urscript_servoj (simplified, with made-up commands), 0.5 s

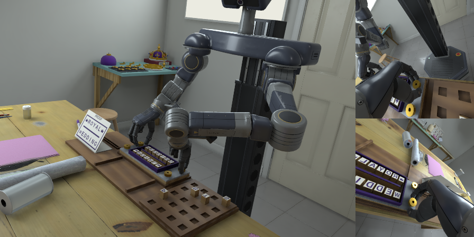R joints 62 27 -98 127 -6 -97 54, 401 -142 51, 7 -1 -100, 97 -21 7, 29, tips 16 25 124, 24 68 126, 6 69 125, -9 40 65, -21 39 58. L joints 34 74 -91 77 114 -92 -101, 405 104 52, -4 -4 -100, 80 60 -6, 24, tips 16 -29 123, 24 -67 125, 6 -67 125, -9 -41 58, -22 -40 53. Torso joints 487. Base. Camera 1062 741 530, -66 -68 -32, -74 66 10
right: servoj([1.0864, 0.4632, -1.7173, 2.2147, -0.1116, -1.6926, 0.9351])
right: rq_move(178)
right: set_thumb([0.016, 0.025, 0.124])
right: set_index([0.024, 0.068, 0.126])
right: set_middle([0.006, 0.069, 0.125])
right: set_ring([-0.009, 0.040, 0.065])
right: set_little([-0.021, 0.039, 0.058])
left: servoj([0.5922, 1.2871, -1.5946, 1.3369, 1.9913, -1.6073, -1.7555])
left: rq_move(192)
left: set_thumb([0.016, -0.029, 0.123])
left: set_index([0.024, -0.067, 0.125])
left: set_middle([0.006, -0.067, 0.125])
left: set_ring([-0.009, -0.041, 0.058])
left: set_little([-0.022, -0.040, 0.053])
set_torso([0.487])
set_base([0.000, 0.000, 0.0000])

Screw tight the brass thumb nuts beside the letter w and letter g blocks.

right: servoj([1.0910, 0.4695, -1.7167, 2.2142, -0.0974, -1.6857, 0.9228])
right: rq_move(181)
right: set_thumb([0.015, 0.026, 0.124])
right: set_index([0.024, 0.068, 0.125])
right: set_middle([0.006, 0.068, 0.125])
right: set_ring([-0.009, 0.040, 0.066])
right: set_little([-0.021, 0.040, 0.058])
left: servoj([0.5929, 1.2850, -1.5935, 1.3378, 1.9907, -1.6021, -1.7462])
left: rq_move(193)
left: set_thumb([0.016, -0.029, 0.124])
left: set_middle([0.006, -0.066, 0.125])
left: set_ring([-0.010, -0.041, 0.058])
left: set_little([-0.021, -0.040, 0.053])
set_base([0.000, 0.000, -0.0001])
